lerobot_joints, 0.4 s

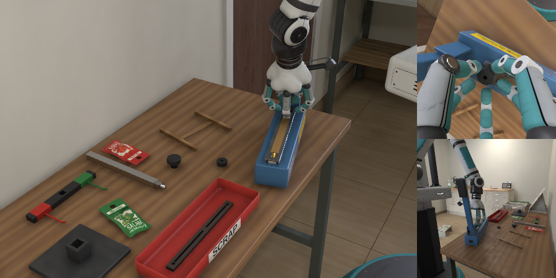R joints -43 33 124 -36 31 -17, 411 225 97, 17 -26 -95, -1 96 -26, 35, tips 0 -26 146, 24 -8 147, 14 20 146, -15 21 146, -24 -8 146. Torso joints 730. Base. Camera -346 1079 731, 66 -52 -54, -63 -78 -3
{"j1.pos": -43.1, "j2.pos": 32.8, "j3.pos": 123.9, "j4.pos": -36.1, "j5.pos": 31.4, "j6.pos": -16.7, "grip.pos": 22, "thumb_x.pos": 0.0, "thumb_y.pos": -25.7, "thumb_z.pos": 146.4, "index_x.pos": 24.5, "index_y.pos": -7.9, "index_z.pos": 146.8, "middle_x.pos": 14.4, "middle_y.pos": 20.3, "middle_z.pos": 146.1, "ring_x.pos": -15.5, "ring_y.pos": 20.8, "ring_z.pos": 146.1, "little_x.pos": -24.4, "little_y.pos": -7.6, "little_z.pos": 146.2, "t1.pos": 730.0, "forward.pos": 0.0, "left.pos": 0.0, "turn_left.pos": 0.0}

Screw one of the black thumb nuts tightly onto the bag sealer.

{"j1.pos": -42.6, "j2.pos": 33.7, "j3.pos": 123.8, "j4.pos": -36.6, "j5.pos": 30.4, "j6.pos": -58.8, "grip.pos": 17, "thumb_x.pos": 0.0, "thumb_y.pos": -19.9, "thumb_z.pos": 146.4, "index_x.pos": 18.3, "index_y.pos": -5.6, "index_z.pos": 146.6, "middle_x.pos": 12.5, "middle_y.pos": 17.3, "middle_z.pos": 146.1, "ring_x.pos": -12.3, "ring_y.pos": 17.5, "ring_z.pos": 146.2, "little_x.pos": -20.4, "little_y.pos": -6.6, "little_z.pos": 146.2, "t1.pos": 730.0, "forward.pos": 0.0, "left.pos": 0.0, "turn_left.pos": 0.0}
